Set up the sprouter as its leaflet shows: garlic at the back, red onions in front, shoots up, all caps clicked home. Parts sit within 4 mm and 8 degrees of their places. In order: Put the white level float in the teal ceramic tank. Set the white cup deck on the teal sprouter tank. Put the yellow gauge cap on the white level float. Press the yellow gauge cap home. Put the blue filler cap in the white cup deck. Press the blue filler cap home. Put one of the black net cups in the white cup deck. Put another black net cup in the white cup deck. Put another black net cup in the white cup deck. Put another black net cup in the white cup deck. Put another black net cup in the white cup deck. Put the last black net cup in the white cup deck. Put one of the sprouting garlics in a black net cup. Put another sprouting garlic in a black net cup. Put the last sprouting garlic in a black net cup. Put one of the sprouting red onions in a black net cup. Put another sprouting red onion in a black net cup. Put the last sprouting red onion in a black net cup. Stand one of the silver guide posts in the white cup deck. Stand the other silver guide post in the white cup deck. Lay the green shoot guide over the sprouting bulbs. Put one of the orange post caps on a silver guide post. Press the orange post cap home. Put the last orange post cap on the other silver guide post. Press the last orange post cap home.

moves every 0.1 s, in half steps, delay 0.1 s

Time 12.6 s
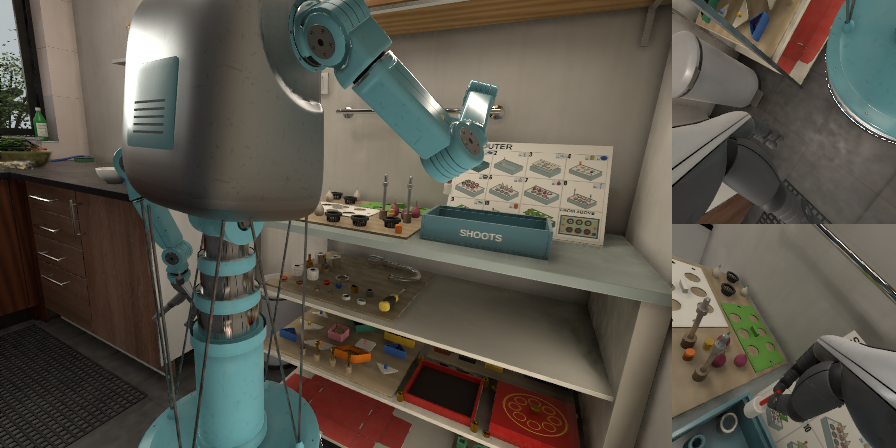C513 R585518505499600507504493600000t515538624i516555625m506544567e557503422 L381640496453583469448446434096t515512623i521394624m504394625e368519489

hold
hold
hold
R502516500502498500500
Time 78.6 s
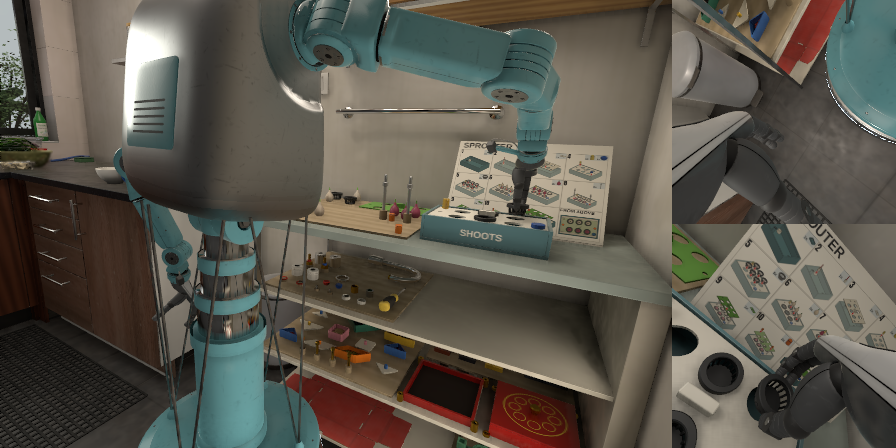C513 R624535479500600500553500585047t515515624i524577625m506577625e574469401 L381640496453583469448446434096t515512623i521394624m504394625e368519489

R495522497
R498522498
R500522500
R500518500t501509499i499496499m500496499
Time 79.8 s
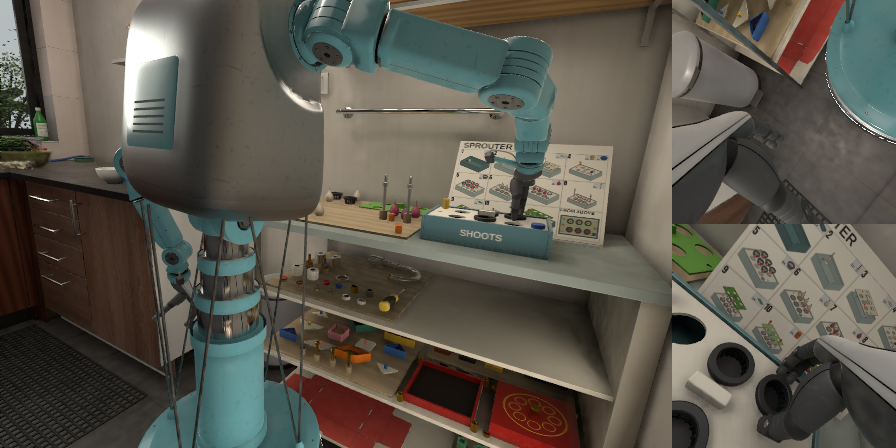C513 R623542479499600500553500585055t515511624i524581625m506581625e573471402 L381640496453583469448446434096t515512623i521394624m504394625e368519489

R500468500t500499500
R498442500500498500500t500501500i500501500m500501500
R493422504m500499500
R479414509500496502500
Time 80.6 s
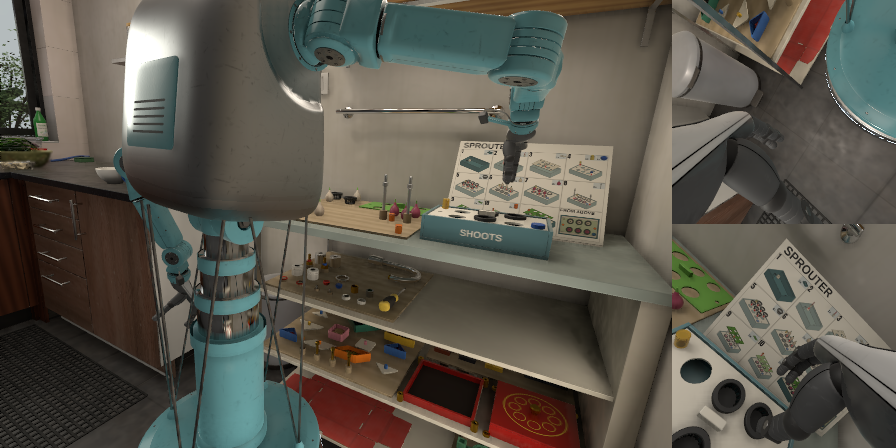C513 R614517482499600500547500588056t515511624i524582625m506582625e573463396 L381640496453583469448446434096t515512623i521394624m504394625e368519489

R398484537500480500500
R394496538500478502500
R392504538500478502500
R392504540500480502500
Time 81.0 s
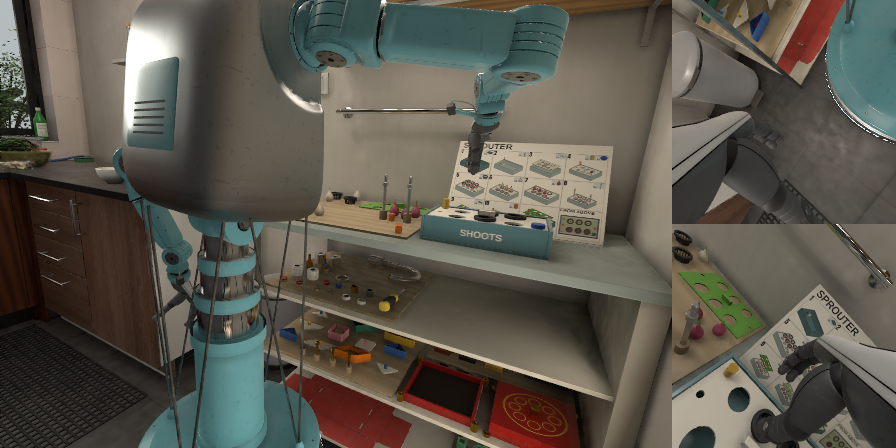C513 R593514490499600501534500594061t515509624i523585625m506585625e574462395 L381640496453583469448446434096t515512623i521394624m504394625e368519489

R394506538500480500500
R394506538500478500500
R392506538498478500500e506508544
R392504540500480502500e505506550
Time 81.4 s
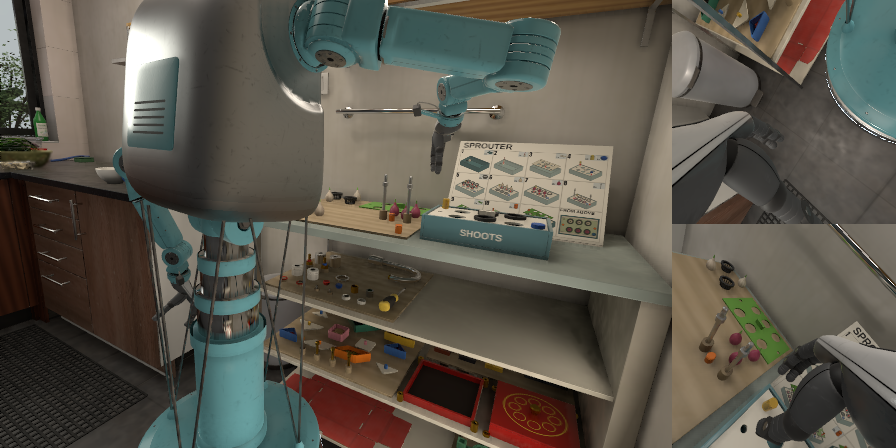C513 R570515498500600500519500598061t515509624i523585625m506585625e574464401 L381640496453583469448446434096t515512623i521394624m504394625e368519489

R394504540500480502500
R394506538500478500500
R394506538500478500500
R392504538500480500500
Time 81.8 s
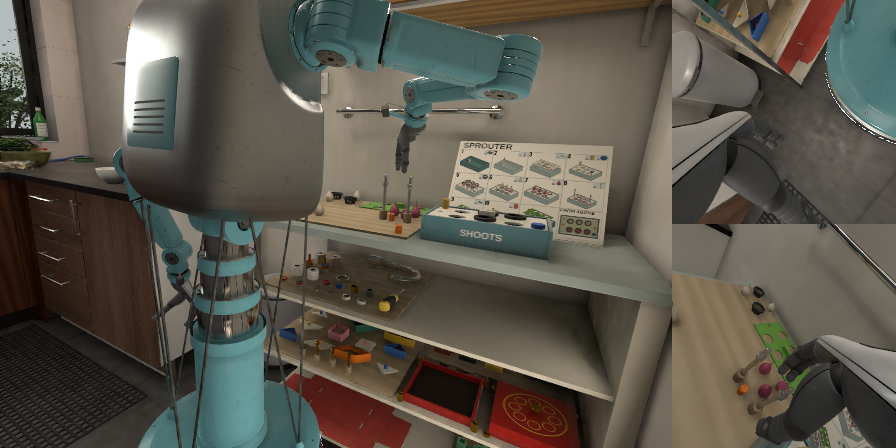C513 R547516507500600500504500600061t515509624i523585625m506585625e575466413 L381640496453583469448446434096t515512623i521394624m504394625e368519489

R394504538500480500500
R394504538500478500500e483510582
R394506538500478502500
R394504538500480502500
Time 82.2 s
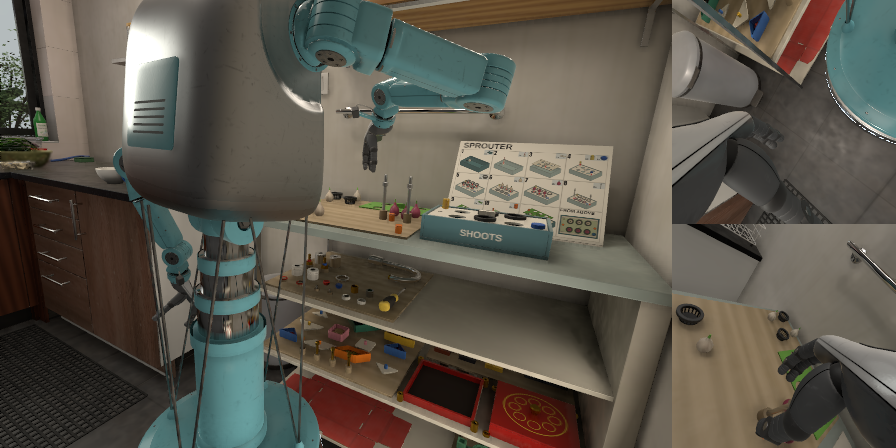C513 R525517515500600500489500599061t515509624i523585625m506585625e572470430 L381640496453583469448446434096t515512623i521394624m504394625e368519489

R392506538500480500500
R392504538502480500500
R394504538502478500500
R394504538500478500500e445504582
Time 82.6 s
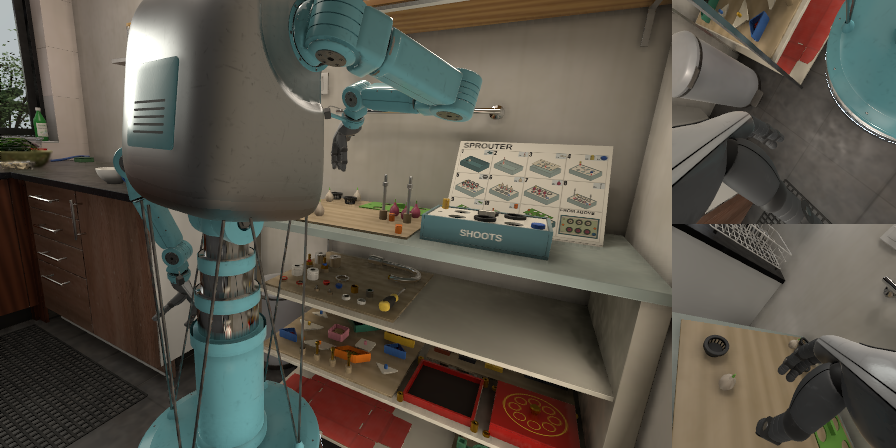C513 R502518523500600500474500597061t515509624i523585625m506585625e565473448 L381640496453583469448446434096t515512623i521394624m504394625e368519489

R394504538500480500500e440500579
R396510540500480502500e434506572
R398524537500480502500e430516563
R414544529502482500500e434526545
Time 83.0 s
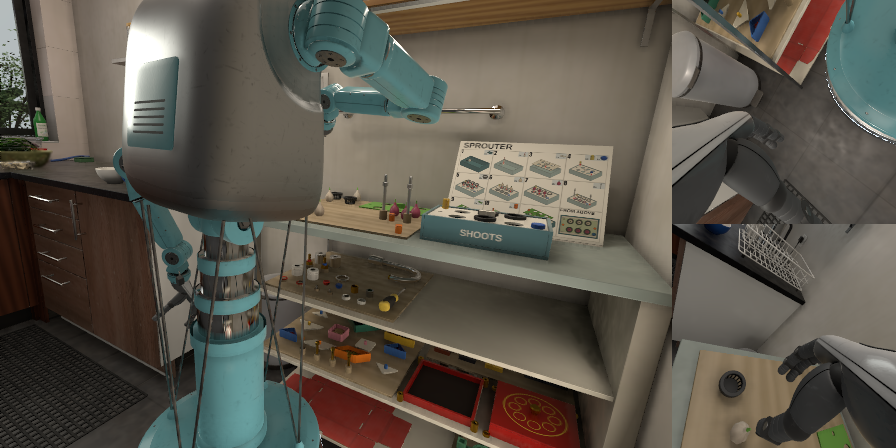C513 R480520531500600499460500592061t515509624i523585625m506585625e552474465 L381641496453583469448446434096t515512623i521394624m504394625e368519489

R439564522502488500500e448536524
R466570512502494502500e467538507
R487560505
R498538500
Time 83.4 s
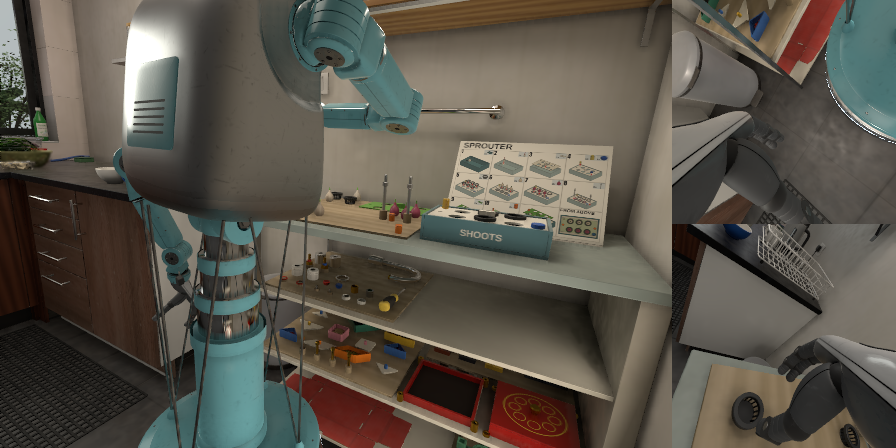C513 R469533535500600500453500588061t515509624i523585625m506585625e540481471 L381641496453583469448446434096t515512623i521394624m504394625e368519489

R502516500
R502504500500500500500
hold
hold
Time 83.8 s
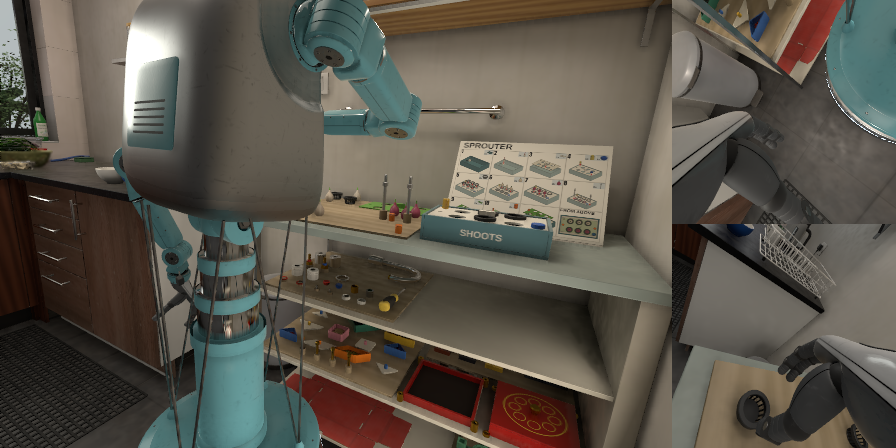C513 R469536535499600500453500588061t515509624i523585625m506585625e540483471 L381640496453583469448446434096t515512623i521394624m504394625e368519489

R502520502
R503540503
R503556503
R502562502t501503500i500497500m500497500
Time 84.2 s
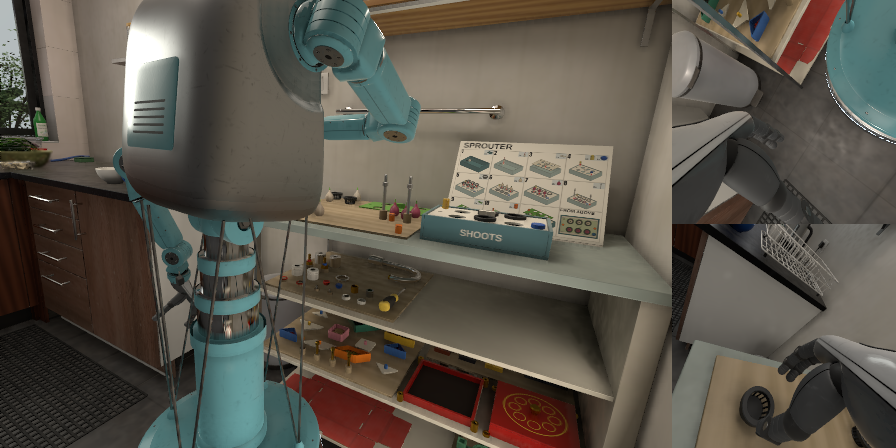C513 R469541536499600500453500588061t515509624i523585625m506585625e539485470 L381640496453583469448446434096t515512623i521394624m504394625e368519489

R500554500t501506500i500495500m500495500
R500540500i500495500
R500522500t500505500i500495500m500495500
Rt500504500i500495500m500496500
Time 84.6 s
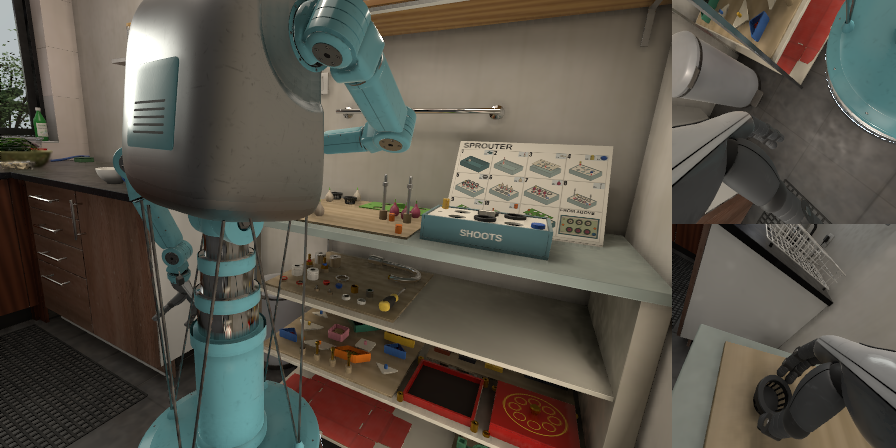C513 R469552536500600500453500588051t515514624i523580625m506580625e537491468 L381640496453583469448446434096t515512623i521394624m504394625e368519489

Rt500499500i500495500m500499500
Rt500503500i500499500
Rt500508499i500499500m500498500
Rt501512499i500497500m500496500
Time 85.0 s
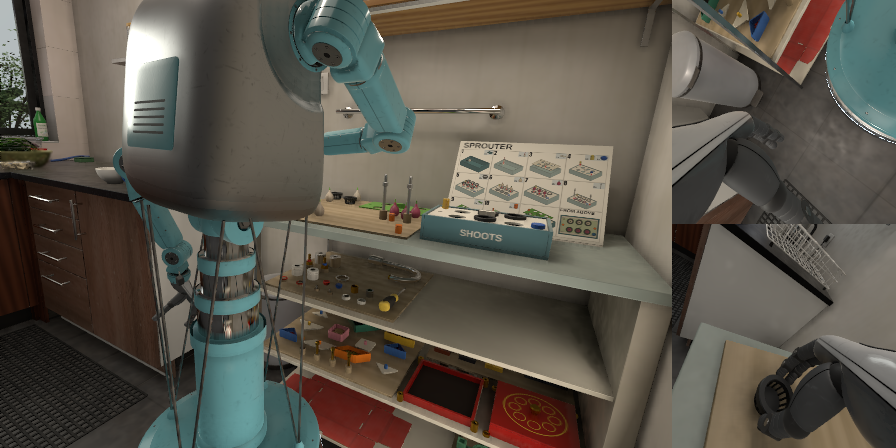C513 R469552536500600500453500588049t515514624i524578625m506579625e536492468 L381640496453583469448446434096t515512623i521394624m504394625e368519489

hold
R500492500t501511499i499494499m500494499
R500474500i499493499m500493499
R500462502e508476508
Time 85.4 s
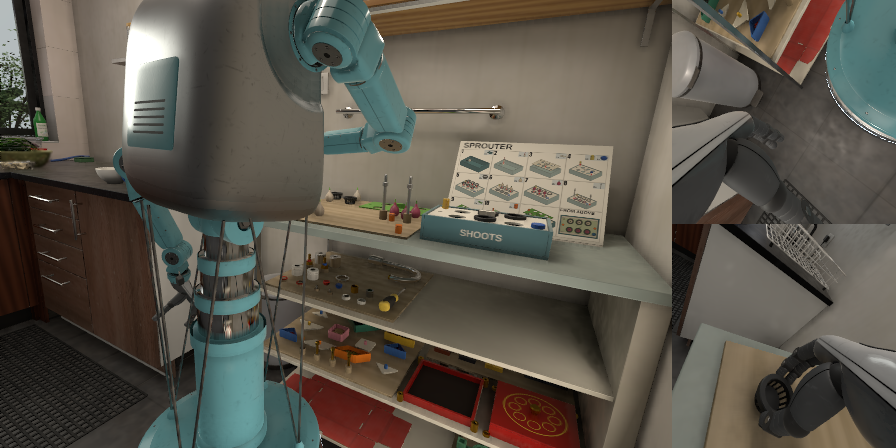C513 R469551536500600500453500588047t515516624i524578625m506579625e537491468 L381641496453583469448446434096t515512623i521394624m504394625e368519489

R500462502
R500474500
hold
hold
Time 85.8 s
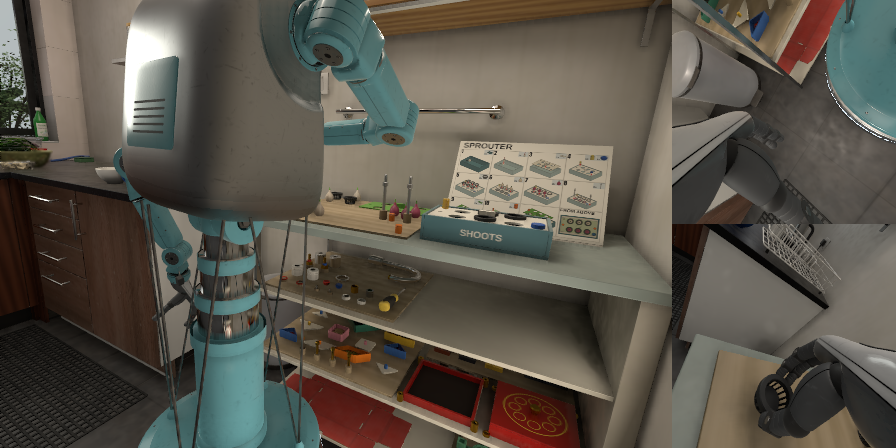C513 R469544536499600500453500588047t515516625i524578625m506578625e538487469 L381641496453583469448446434096t515512623i521394624m504394625e368519489

hold
R500498500e497512497
Re489534486
R500500500e481552478
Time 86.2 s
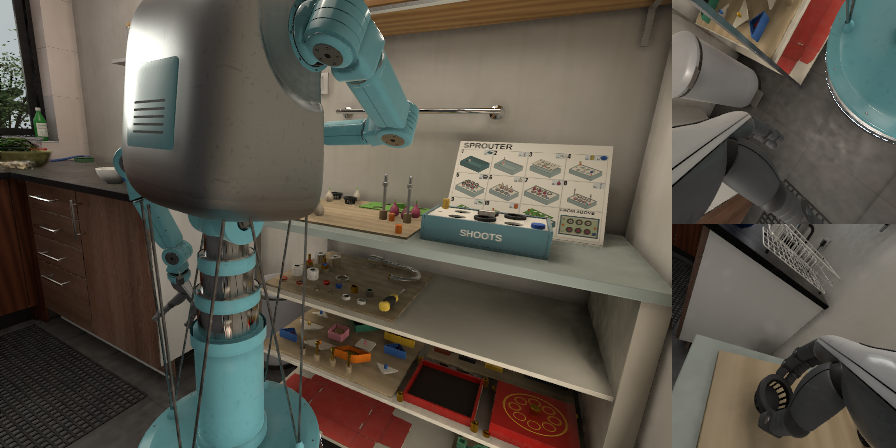C513 R469544536500600500453500588047t515516625i524578625m506578625e538488469 L381641496453583469448446434096t515512623i521394624m504394625e368519489

Re476556475
Re470556474
Re468548476
hold
